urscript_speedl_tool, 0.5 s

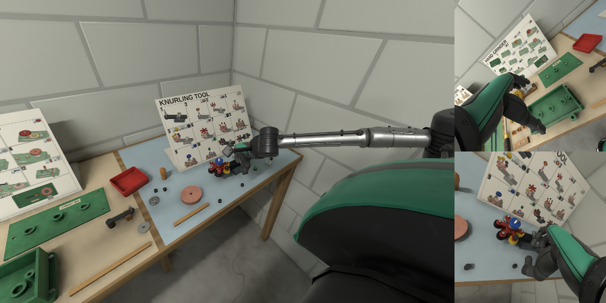R 66 428 468, -2 100 7, -30 -8 95, 14, tips 17 27 106, 17 67 108, 7 44 74, -10 40 66, -22 39 60. L -458 267 74, 0 100 0, 61 0 -79, 96, tips 15 12 123, 21 -106 124, 4 -106 125, -13 -107 122, -28 -104 102. Base. Head -38 34. Camera 1368, 3 61 79, 100 -4 0

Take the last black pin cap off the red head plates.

speedl(in_tool([0.032, 0.021, -0.004, 0.01, -0.06, 0.68]), a=5) # right
rq_move(218) # right
set_thumb([0.000, 0.000, 0.000]) # right
set_index([0.000, 0.000, 0.000]) # right
set_middle([0.000, 0.000, 0.000]) # right
set_ring([0.000, 0.000, 0.000]) # right
set_little([0.000, 0.000, 0.000]) # right
speedl(in_tool([0.000, 0.000, 0.000, 0.00, 0.00, 0.00]), a=5) # left
rq_move(0) # left
set_thumb([0.000, 0.000, 0.000]) # left
set_index([0.000, 0.000, 0.000]) # left
set_middle([0.000, 0.000, 0.000]) # left
set_ring([0.000, 0.000, 0.000]) # left
set_little([0.000, 0.000, 0.000]) # left
set_base([0.000, 0.000, 0.000])
set_head([0.00, 0.00])
